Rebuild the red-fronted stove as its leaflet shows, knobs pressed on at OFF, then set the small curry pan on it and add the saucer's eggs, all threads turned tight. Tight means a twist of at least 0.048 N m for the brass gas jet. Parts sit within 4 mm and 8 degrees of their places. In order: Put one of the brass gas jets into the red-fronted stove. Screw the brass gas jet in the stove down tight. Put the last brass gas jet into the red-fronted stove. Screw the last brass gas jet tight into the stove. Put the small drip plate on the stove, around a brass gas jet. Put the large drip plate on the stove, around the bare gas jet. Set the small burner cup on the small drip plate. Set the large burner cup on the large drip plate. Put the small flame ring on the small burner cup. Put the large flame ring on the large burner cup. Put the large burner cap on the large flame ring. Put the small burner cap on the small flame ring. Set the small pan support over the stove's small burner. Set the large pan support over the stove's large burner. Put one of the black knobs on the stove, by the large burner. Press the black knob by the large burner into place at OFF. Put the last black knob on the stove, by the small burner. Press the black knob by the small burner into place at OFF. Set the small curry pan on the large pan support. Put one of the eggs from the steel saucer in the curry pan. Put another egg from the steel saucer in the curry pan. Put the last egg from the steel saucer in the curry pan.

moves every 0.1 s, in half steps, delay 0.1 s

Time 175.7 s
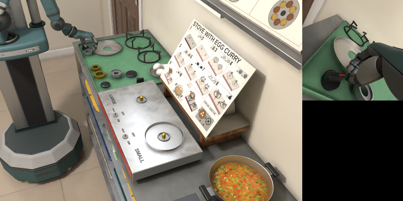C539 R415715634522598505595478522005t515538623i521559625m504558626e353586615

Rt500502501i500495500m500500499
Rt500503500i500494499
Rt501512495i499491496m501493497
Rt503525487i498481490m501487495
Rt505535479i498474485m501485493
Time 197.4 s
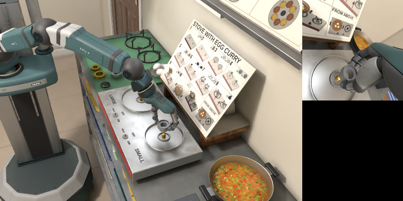C539 R513685446500600500589500454040t515519624i521573625m504574626e408621496

hold
hold
hold
hold
hold
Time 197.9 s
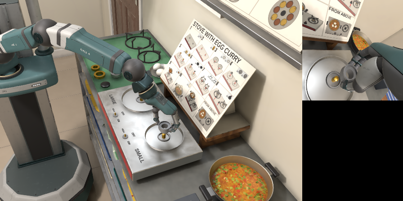C539 R514685444500600500589500454040t515519624i521573625m504574626e409621494

R497516511
R496534520500498500500
R498546515
R500544506
R500538500
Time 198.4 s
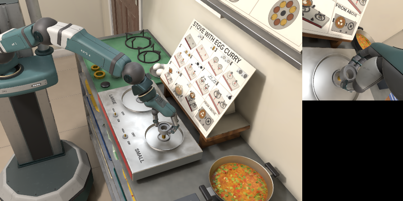C539 R514691446500600500589500455040t515519624i521573625m504574626e409620495

R499526501
R499512501t499514498i499493499m501495498
hold
hold
hold
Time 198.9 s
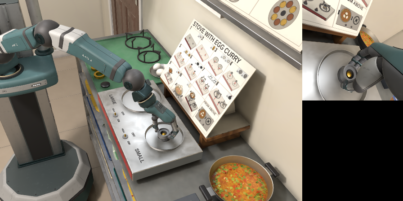C539 R514697446500600500589500455040t514519625i521573625m504574625e410622495

hold
R500500497
hold
Rt502513497
hold
